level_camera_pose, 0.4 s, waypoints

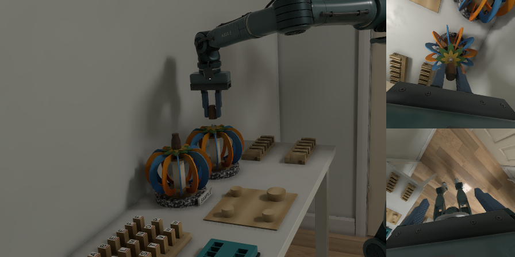R 633 111 1678, 0 100 0, 89 0 46, 110. L 31 338 1345, 0 100 0, -95 0 30, 25. Base. Camera 518, -2 27 96, 100 8 0
R658528669500600500589500546110 L508584586500600500405500530025 B500500500

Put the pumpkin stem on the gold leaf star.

R658528670 L507587583501600500404501527019
